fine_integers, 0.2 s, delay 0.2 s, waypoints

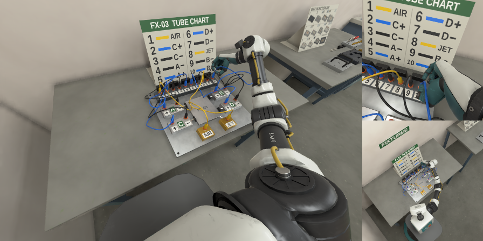R 581 -500 77, 3 46 -88, 100 -8 0, 6, tips 18 32 106, 18 62 108, 7 44 74, -10 40 65, -21 39 59. Base. Head -27 48. Camera 142 -41 486, 46 -30 -84, -45 -89 7
58074,-50002,7722,-20324,-18785,-5005,624,1754,3176,10639,1788,6222,10807,651,4377,7401,-1013,4028,6517,-2147,3873,5947,0,0,0,-4686,8382

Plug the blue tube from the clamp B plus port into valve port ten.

58099,-50003,7691,-20320,-18784,-5006,0,1755,3676,10639,1835,5511,10817,646,4317,7336,-1015,4032,6569,-2137,3891,5874,0,25,1,-4655,8379
